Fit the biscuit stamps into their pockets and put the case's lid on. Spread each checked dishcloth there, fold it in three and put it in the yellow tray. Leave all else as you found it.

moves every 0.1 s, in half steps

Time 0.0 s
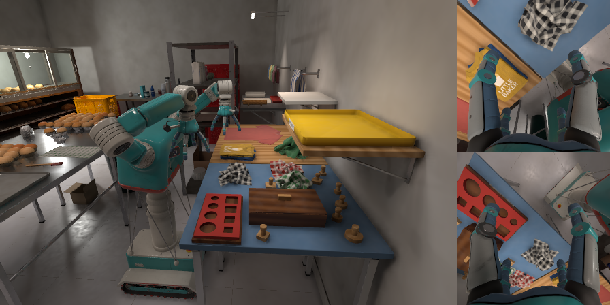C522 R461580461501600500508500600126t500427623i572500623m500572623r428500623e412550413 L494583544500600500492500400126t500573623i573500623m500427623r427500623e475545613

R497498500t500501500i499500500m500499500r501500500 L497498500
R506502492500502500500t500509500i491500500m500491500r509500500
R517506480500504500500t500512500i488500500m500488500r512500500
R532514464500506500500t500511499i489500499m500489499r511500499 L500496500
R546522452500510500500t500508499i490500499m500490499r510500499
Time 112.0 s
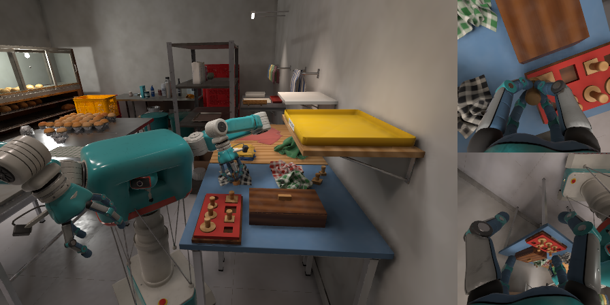C522 R426586352537591520505476597100t500443623i556500623m500556623r444500623e339551364 L503609456532593485531475408013t500510623i511500622m500484622r485500623e535570516

L409506481511500528500i492498496r514498493
L419518484512500527500i492498496r514498493
L434532488512500524500i492498496r514498493
L463542492508500519500i492498496r514498493
L488542499504500511500i492498496r514498493
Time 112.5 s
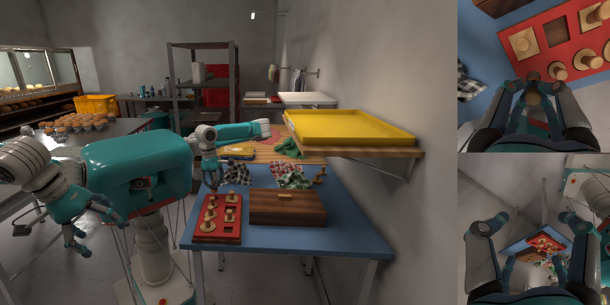C522 R426586352537591520505476597100t500443623i556500623m500556623r444500623e339551364 L483617452510599495535492407013t500510623i511500622m500484622r485500623e534574500

L499524502501500506500i492498496r514498493
L499506502i492498496r514498492
Li492498496r514498492
Li492498496r514498492
Li492498496r514498493
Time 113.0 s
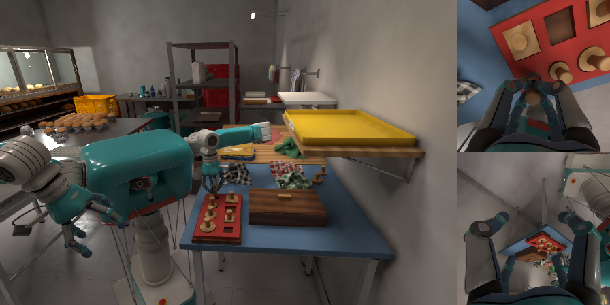C522 R426586352537591520505476597100t500443623i556500623m500556623r444500623e339551364 L483620453508600496535493407013t500510623i511500622m500484622r485500622e535576500

Li492498496m500516491r514498493
L500498500501500498500i492498496r514498493
L500502500i492498496r514498492
L500506500500500497500i492498496r514498492
L502512501501500496500i492498496r514498492
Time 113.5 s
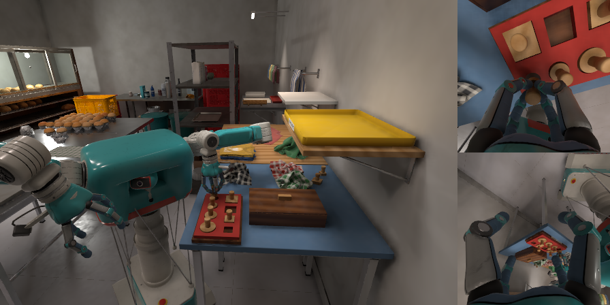C522 R426586352537591520505476597100t500443623i556500623m500556623r444500623e339551364 L483621452509600496535493407013t500510623i511500622m500484622r485500622e535576499

L502512501502500494500i492498496r514498493
L500508500i492498496r514498493
L499504502500500497500i492498496r514498493
L499500502i492498496r514498493
Li492498496r514498493
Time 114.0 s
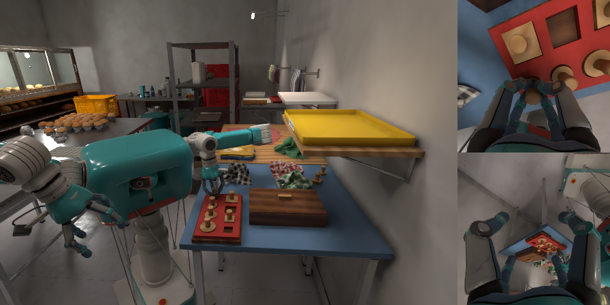C522 R426586352537591520505476597100t500443623i556500623m500556623r444500623e339551364 L484624452512599497535493407013t500510623i511500622m500484622r485500622e534577498

Li492498496r514498493
Li492498496r514498493
L499498502i492498496r514498492
L499500502i492498496r514498492
L499502502i492498496r514498493
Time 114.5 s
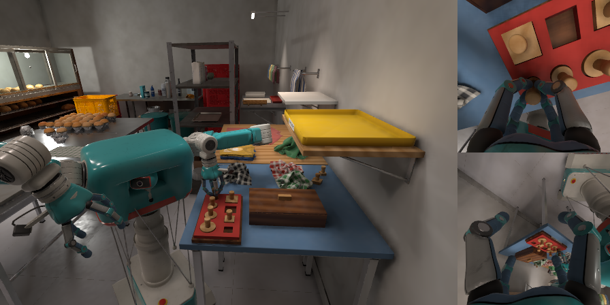C522 R426586352537591520505476597100t500443623i556500623m500556623r444500623e339551364 L484624452512599497535493407013t500510623i511500622m500484622r485500622e535577498

L498506503i492498496r514498493
L498508503i492498496r514498493
L499506502i492498496r514498493
L500506500i492498496r514498493
L499506502i492498496r514498493
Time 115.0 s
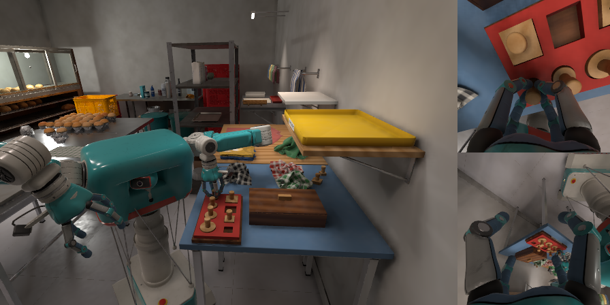C522 R426586352537591520505476597100t500443623i556500623m500556623r444500623e339551364 L484626452512599497535493407013t500510623i511500622m500484622r485500622e535579497

L499508502i492498496r514498493
L499510502t500491494i490498495m500518490r516498491e500502500
L499496502t500489493i488498493m500520488r518498490
Li487498493r517498490
Li487498494r518498491
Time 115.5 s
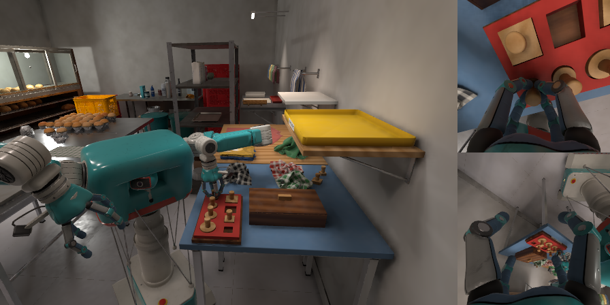C522 R426586352537591520505476597100t500443623i556500623m500556623r444500623e339551364 L484627452512599497535493407012t500510622i511500622m500485622r486500622e535578498

Li488498494r518498491
Li488498494r518498491
Li488498494r518498490
Lt500492496i492499496m500514493r512498494
Lt500498499i498500499m500503499r503500499
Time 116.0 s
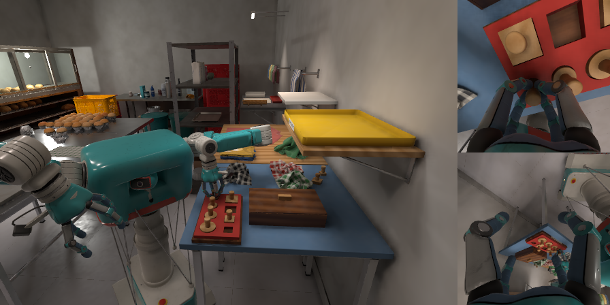C522 R426586352537591520505476597100t500443623i556500623m500556623r444500623e339551364 L484627452512599497535493407013t500511623i511500623m500485622r486500622e535578498

Lt500501500i501500500m500499500r499500500
Lt500502500i502500500m500498500r498500500
Lt500503500i503500500m500497500r497500500
Lt500507500i507500500m500495500r495500500
Lt500509500i509500500m500492500r493500500
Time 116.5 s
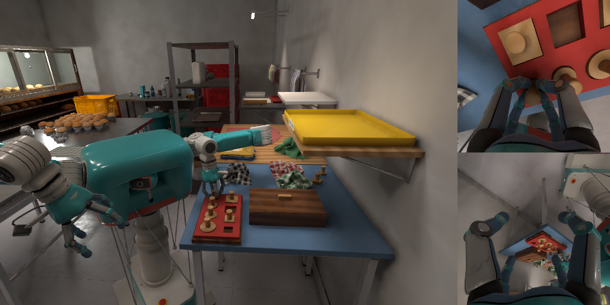C522 R426586352537591520505476597100t500443623i556500623m500556623r444500623e339551364 L484627452512599497535493407021t500515623i515500623m500481622r482500623e535578498

Lm500495500r496500500
Lt500504500m500499501
hold
hold
hold
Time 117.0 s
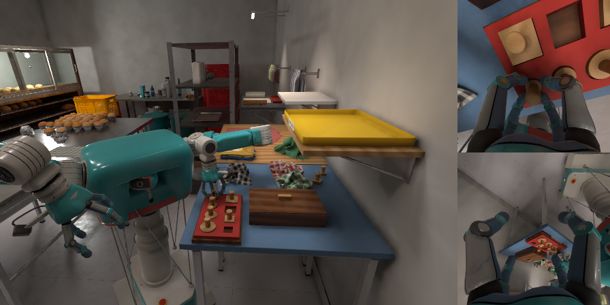C522 R426586352537591520505476597100t500443623i556500623m500556623r444500623e339551364 L484627452512599497535493407032t500522623i522500623m500477623r478500623e535578498

L499478502
L502456501
L510438503498500499500
L522432507496498495500
L548446513494494485500
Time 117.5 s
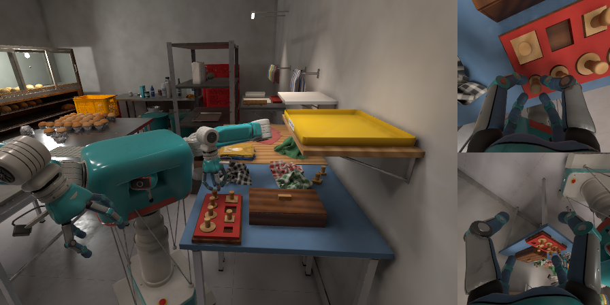C522 R426586352537591520505476597100t500443623i556500623m500556623r444500623e339551364 L486615453514599496536491407032t500522623i523500623m500477623r478500623e534572501

L570468518491492478500
L581482519489490474500
L583488520489490474500
L584488521489492474500
L584488521489492474500
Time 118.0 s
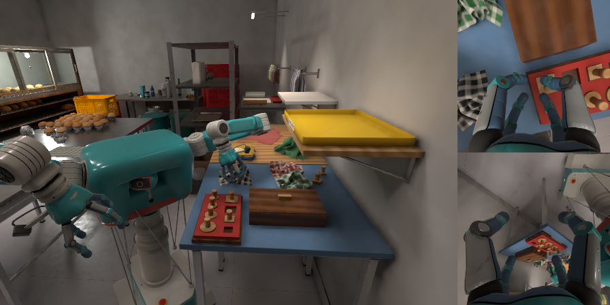C522 R426586352537591520505476597100t500443623i556500623m500556623r444500623e339551364 L509609458536593489539474412032t500522623i523500623m500477623r478500623e535571519

L583492526491490476500
L581496532493488477500
L579498535497486478500
L578500536497486478500
L578500536496488479500
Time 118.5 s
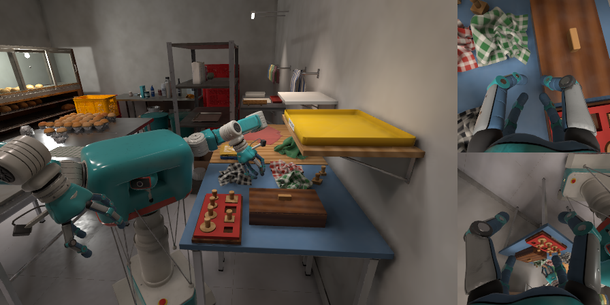C522 R426586352537591520505476597100t500443623i556500623m500556623r444500623e339551364 L532609466556582489542460418032t500522623i523500623m500477623r478500623e532572537

L579500538497488480500
L579500538499486479500
L579502538497486478500
L578502536496488479500
L578500536496488479500
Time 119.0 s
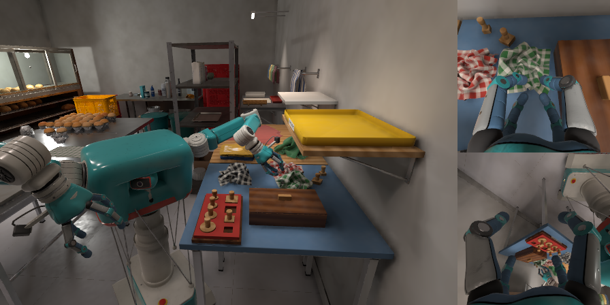C522 R426586352537591520505476597100t500443623i556500623m500556623r444500623e339551364 L554609476572569495543450425032t500522623i523500623m500477623r478500623e527572550

L579502538499486479500
L579504538497484480500
L578506536497480488500
L577508538501476496500
L578512536501474498500
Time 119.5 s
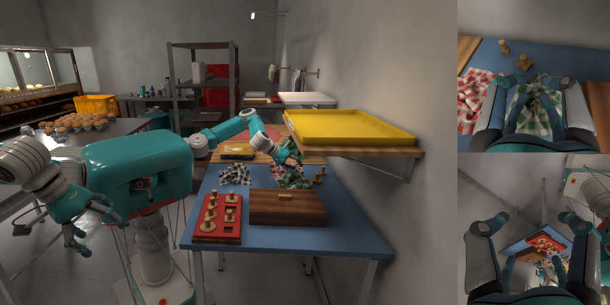C522 R426586352537591520505476597100t500443623i556500623m500556623r444500623e339551364 L577611486580559508548443434032t500522623i523500623m500477623r478500623e525573554

L576516532499476502500
L571516526496484515500e508502489
L563516520495494526500
L558518516493500530500
L556522515493500530500
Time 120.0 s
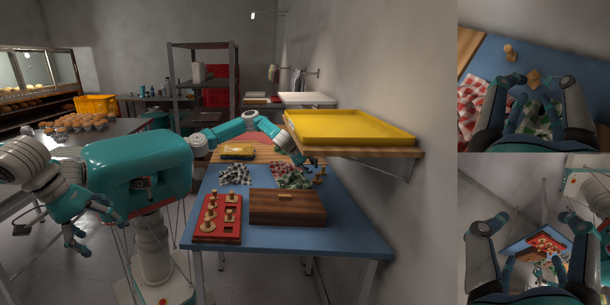C522 R426586352537591520505476597100t500443623i556500623m500556623r444500623e339551364 L595617493568572515565451442032t500522623i523500623m500477623r478500623e528575550

L546516512493500525500
L531510509497502518500
L516502505498500509500
L503498502
hold
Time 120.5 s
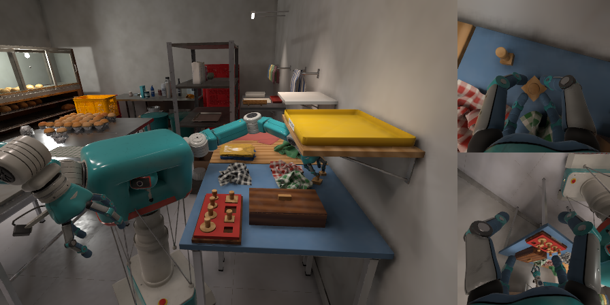C522 R426586352537591520505476597100t500443623i556500623m500556623r444500623e339551364 L603620495557581513571459443032t500522623i523500623m500477623r478500623e530577546

hold
L499502502498502503500
L502506501497502508500
L503510502498502513500
L502514501498502516500
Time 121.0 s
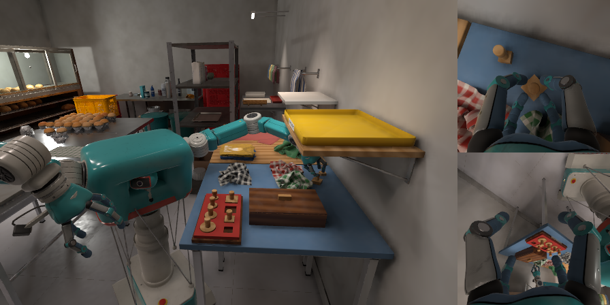C522 R426586352537591520505476597100t500443623i556500623m500556623r444500623e339551364 L603622495552584511573462443032t500522623i523500623m500477623r478500623e530577546

L502516501497502518500
L503516502497502518500
L503516502497502518500
L503516502495502516500
L503512502496502512500
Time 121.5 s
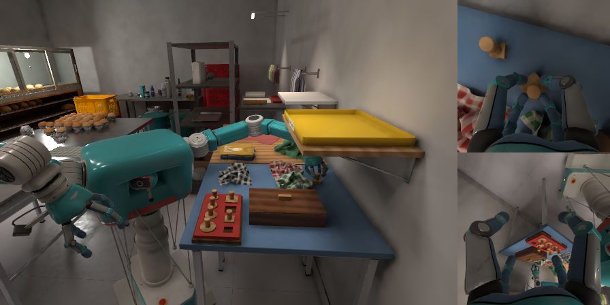C522 R426586352537591520505476597100t500443623i556500623m500556623r444500623e339551364 L604627495538592507577473443032t500522623i523500623m500477623r478500623e532580542

L502508501498502509500
hold
L499498502499500502500
hold
hold
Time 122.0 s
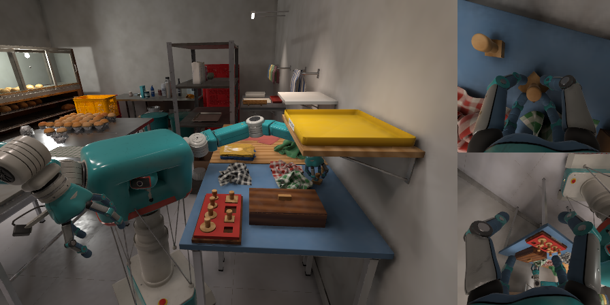C522 R426586352537591520505476597100t500443623i556500623m500556623r444500623e339551364 L604629495534594505578475442032t500522623i523500623m500477623r478500623e533580541

Lt500496500i496500500m500504500r503500500
Lm500505500r504500500
Lt500495500i495500500m500505500
Lt500495500i495500500m500505500r504500500
Lt500495500i495500500m500505500r504500500
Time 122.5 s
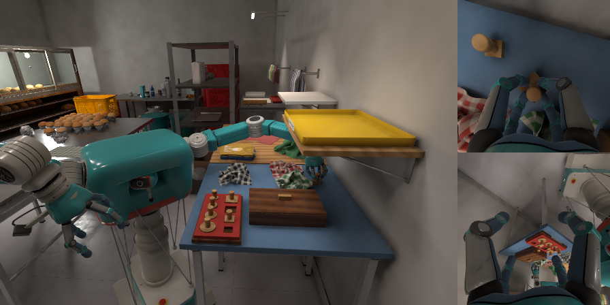C522 R426586352537591520505476597100t500443623i556500623m500556623r444500623e339551364 L604629495534594505578475442021t500517623i518500623m500483623r482500623e533580541

Lt500495500i495500500m500505500r504500500
Lt500501500i495500500m500501499r505500500
Lt500499499i499500499m500503498r501500499
Lt500493497i492500496m500510495r508500496
Lt500488494i486500492m500517492r514500492
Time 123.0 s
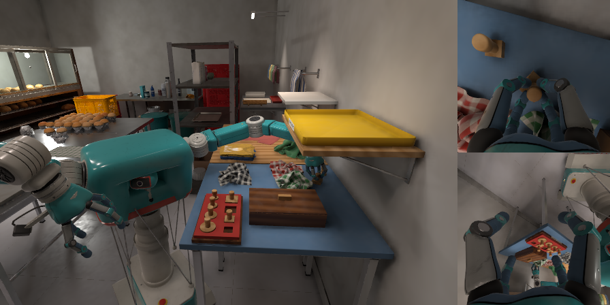C522 R426586352537591520505476597100t500443623i556500623m500556623r444500623e339551364 L604629495534594505578475442017t500514623i514500623m500485623r484500623e533580541

Lt500490495m500515493
Li489500494
Lm500515493
hold
Lm500515492r514500493
